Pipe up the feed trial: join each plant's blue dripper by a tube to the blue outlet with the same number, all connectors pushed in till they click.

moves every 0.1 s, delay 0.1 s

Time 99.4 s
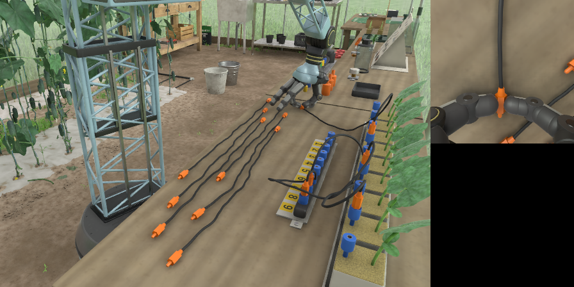C527 R585622573485599495407484467006t500483658i530610668m500512660r470610668e533488504

R500498500i500498501m500479487r500496502
R500496500t500513492i500497501m500479486
R500493500
R500489499t500514491i500496502m500478485r500498501
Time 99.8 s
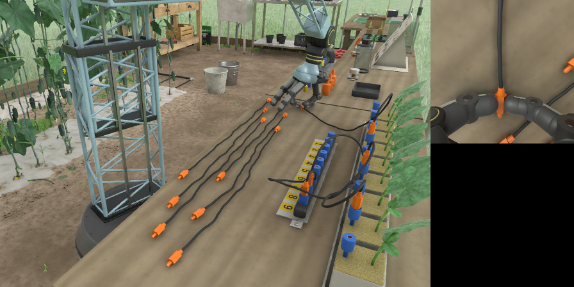C527 R585621573485599495407484467005t500483658i530606670m500512660r470604671e533488504

R500485499
R500478500t500515491i500496502m500476484r500498501
R499471500e497482493
R499461497498500500500t500516490i500497501m500475483r500498501e495475492
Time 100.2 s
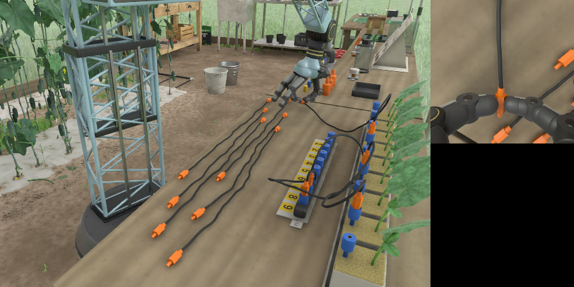C527 R585615573485599495407484467005t500483658i530603672m500512660r470602672e533483502

R498453491496501500500
R497450479491501499500t500516489i500498501m500474481r500497502
R494455465486501498500
R491470452480501497500t500517489i500498501m500473480r500497502
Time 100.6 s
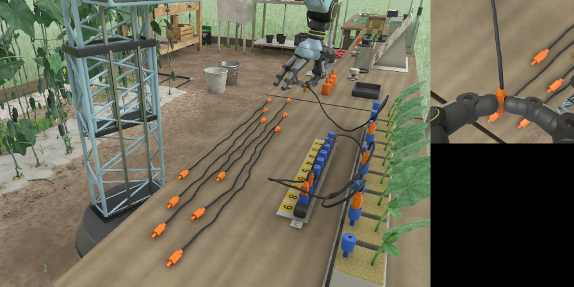C527 R584597569487599489406484469005t500483658i530599673m500512660r470600673e531469499

R489485443476502496500
R488495439475501495500t500518488i500498502m500472479r500498501e501475511
R488498438474501494500e502482511
R488500437475500494500i500497501m500471478r500498501
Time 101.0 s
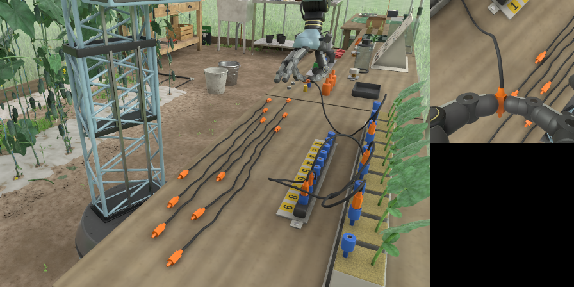C527 R580588546492592461405482476005t500483658i530598674m500512660r470598675e529453502

R488500437475499493500
R488500437476498492500
R488500436477496492500
R488500436478495492500e502505501
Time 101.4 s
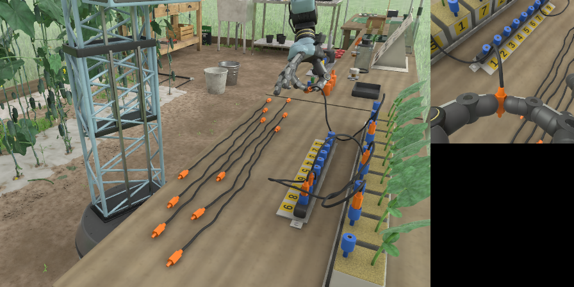C527 R576587519502574433403485481005t500483658i530595676m500512660r470596676e530449505

R487501436479494491500
R487502436480493491500
R487501436481492491500
R487500436483491491500
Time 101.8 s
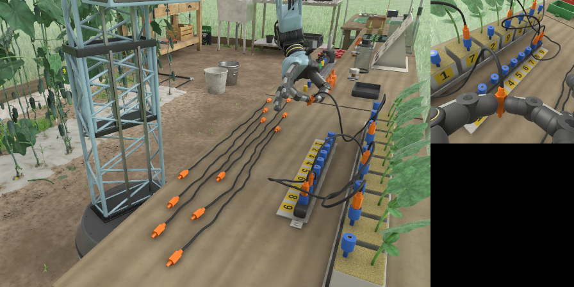C527 R571587492516551415403491476005t500483658i530595676m500512660r470596676e530451504

R487501435484490491500
R486501434486488491500
R486501434487487492500
R486500434488487492500
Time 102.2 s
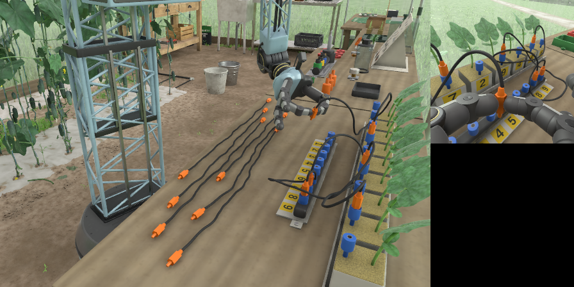C527 R567586466533528410407497464005t500483658i530595676m500512660r470596676e528456498

R487502435490486492500
R487510437491486493500
R488519444492487494500
R491529462495491496500
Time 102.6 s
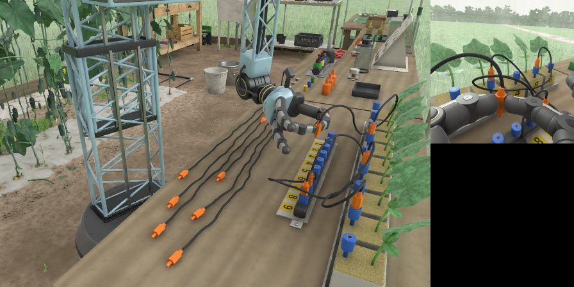C527 R562587439552511415415500448005t500483658i530595676m500512660r470596676e522464488

R495532481497495498500
R499529495
R500523499
R500513500t500520487i500500501m500469477r500499500
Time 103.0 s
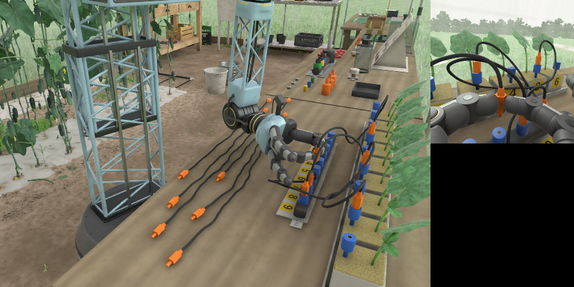C527 R560598429559504420420500441005t500483658i530595676m500512660r470596676e519480483

hold
hold
R499500500
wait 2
R500500500
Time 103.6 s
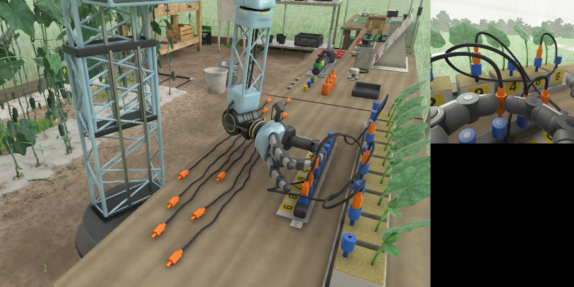C527 R560601428559504420420500441005t500483658i530595676m500512660r470595676e519483483

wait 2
R500502500
R501504500
R501504500
R500503500
R500504500
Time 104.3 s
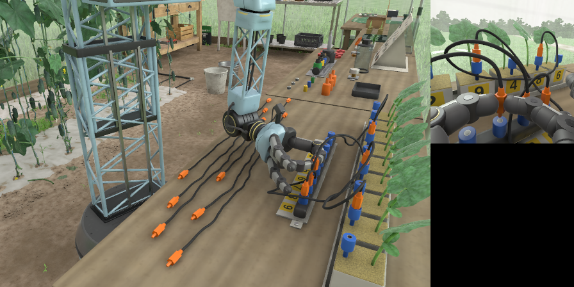C527 R560603428559504420420500441005t500483658i530595676m500512660r470595676e519484483

R500506500
R500507500
R499508500
R500510500e501509502
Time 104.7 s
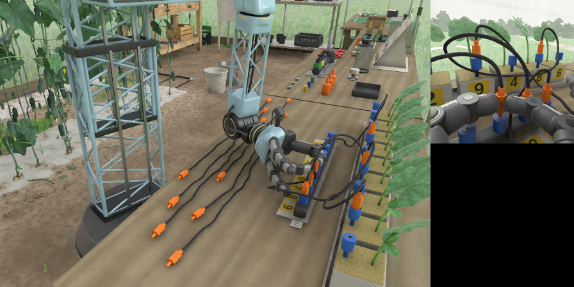C527 R560605428559504420419500441005t500483658i530595676m500512660r470595676e519486483

R500512500e501511502
R500514500e502512504
R500517500e501514503
R500514500e499510500
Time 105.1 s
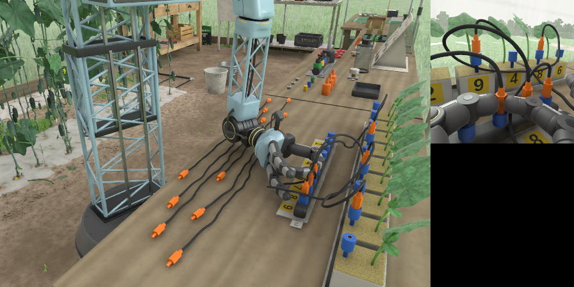C527 R560607428559504420420500441005t500484658i530595676m500512660r470595676e519489484

hold
R500512500
hold
Rt500521487
R500507500t500516490i500505497m500475482r500506497
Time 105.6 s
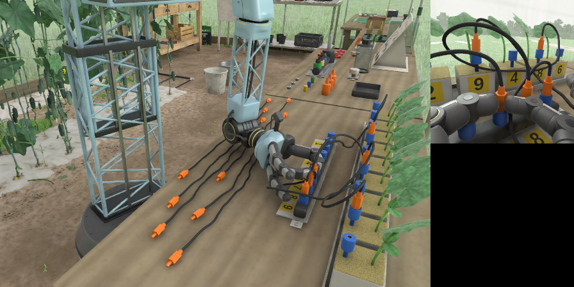C527 R560608429559503420419501441005t500484658i530595676m500512660r470595676e519490483

R499502500t500503497i500517491m500492493r500518490
R499501500t500492501i500521488m500509499r500522487
R500500500t500490502i500519488m500512500r500521486
Rt500489502i500511492m500514501r500515489
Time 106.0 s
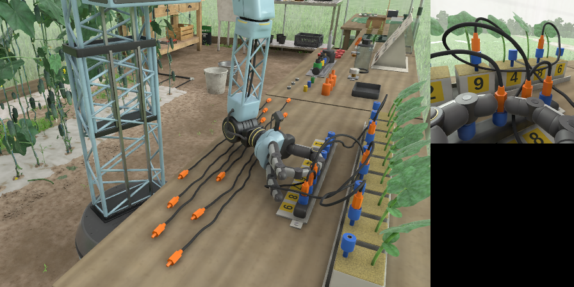C527 R560608429559505420420501441010t500481658i530613667m500515659r470613666e519489483

R500500501t500497500i500506495m500501501
R494498510t500498499i500505495m500499500
R488496521500500501500i500505496m500498500
R489493537502500502500t500500499
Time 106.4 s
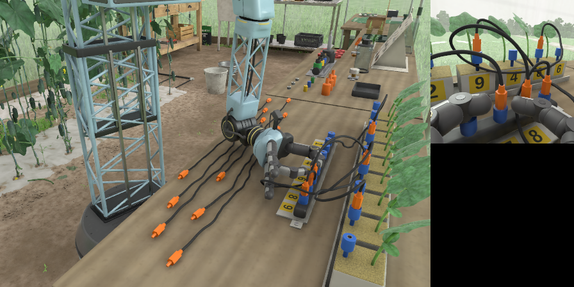C527 R559607431559505420420500441023t500475658i530622660m500521660r470625657e519489483

R495491550505500503500t500501500e513483515
R497488556510500507500t500502500
R495484554515501511500r500501499
R490481546519501514500r500502498e486434489
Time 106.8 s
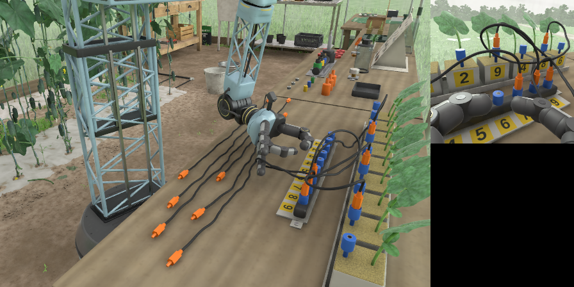C527 R556603451559517421420500440022t500475658i530625657m500521660r470623659e523480488

R488480539522501516500r500503496e465433472
R489481536524504514500r500505494
R491483540525509512500r500509492
R495489545525515509500r500510491
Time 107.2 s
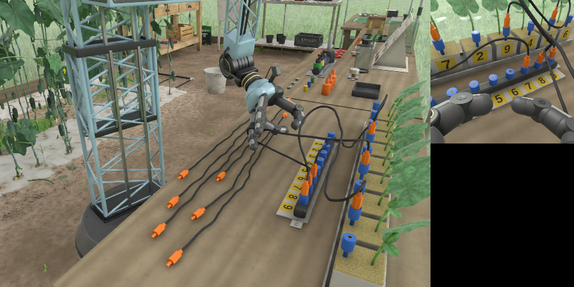C527 R552596466551550430419502441022t500476658i530625657m500521660r470616663e514454481

R497494545524521506500r500512490
R498497545524525504500r500514488
R496498552525529505500r500518484
R495497561526533505500r500521480
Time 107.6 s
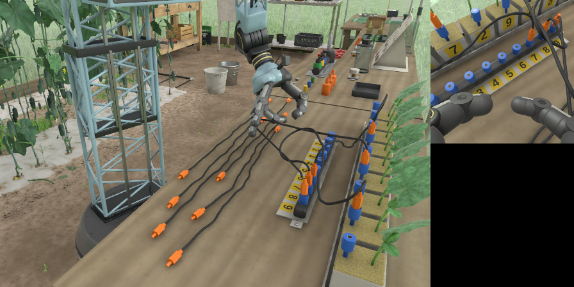C527 R554594477537572441411509456022t500476658i530625657m500521660r470613667e508438481

R500497502498499499500 B500500500
Rr500503497
R500505456r500497503
R498500484497499499500
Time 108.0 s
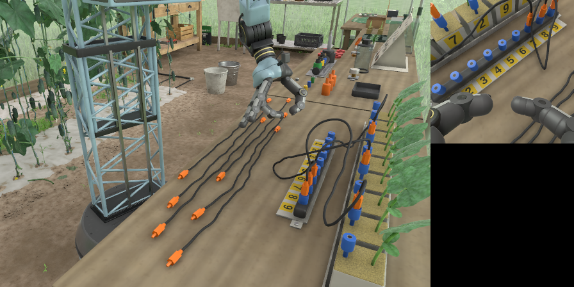C527 R553594479535574443410509456022t500476658i530625657m500521660r470628654e507435482

hold
R502500500
R501501497
R501500499500500500500
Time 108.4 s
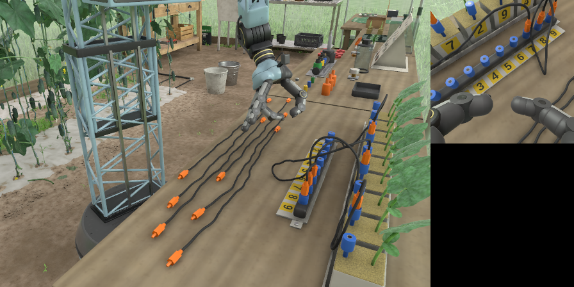C527 R552594478534574442409509459022t500476658i530625657m500521660r470623658e506436481

hold
R501500501
R500499506503504500500
R501498515507508501500
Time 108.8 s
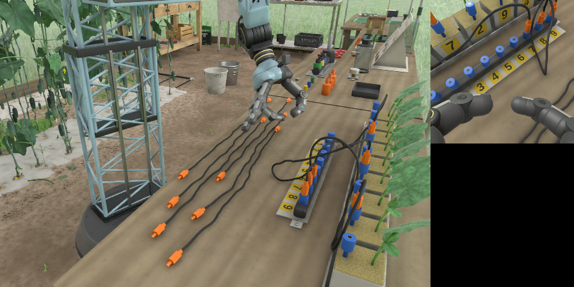C527 R553594478534574442409509459022t500476658i530625657m500521660r470623658e506436481

R502498524512513502500
R503499530515517503500
R503499534518520503500
R504498536519521503500
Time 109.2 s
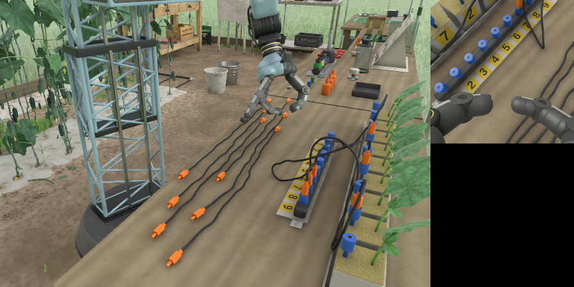C527 R553593489521584450403512480022t500476658i530625657m500521660r470623658e506432483

R504498537520521503500
R504499537520521503500e492500492
R504499536520521503500e490504488
R504500536520521503500e489510484
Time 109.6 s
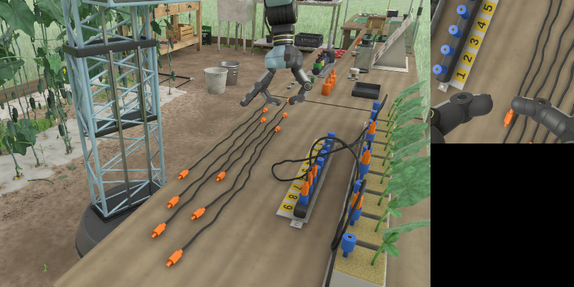C527 R554593505505595470401509513022t500476658i530625657m500521660r470623658e505430482

R503504536520520503500e489517481
R502510534519520503500e489526477
R502524526515515502500
R501536515509509501500
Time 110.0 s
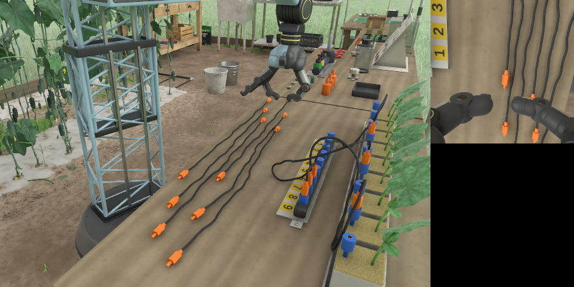C527 R555596520496600496409498542022t500476658i530625657m500521660r470623658e501436476

R500538506
R499531502502501500500
R499517500
hold
